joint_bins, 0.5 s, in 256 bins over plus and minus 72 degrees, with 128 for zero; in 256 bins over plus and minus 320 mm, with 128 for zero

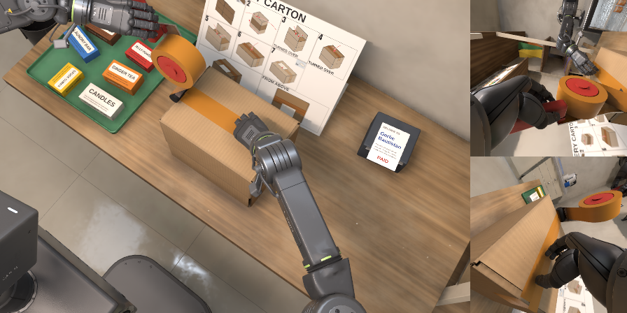R joints 77 45 -79 105 -100 48 145, 548 -71 226, 43 1 -90, 6 100 4, 40, tips 12 13 105, 17 64 105, 4 65 105, -11 66 102, -23 68 92. L joints 101 72 -89 109 -49 32 107, 543 193 413, 66 -31 -69, -1 91 -42, 16, tips 14 -23 104, 19 -52 106, 4 -51 105, -10 -50 102, -22 -49 92. Torso joints 762. Base. Camera 192 -288 1182, 29 22 -93, 60 -80 0

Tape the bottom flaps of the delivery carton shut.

128 128 128 128 128 128 128 127 128 128 128 128 128 128 128 128 128 128 128 128 128 128 128 91 139 147 114 196 139 66 4 128 128 128 128 128 128 128 128 129 128 128 128 128 128 128 128 128 128 128
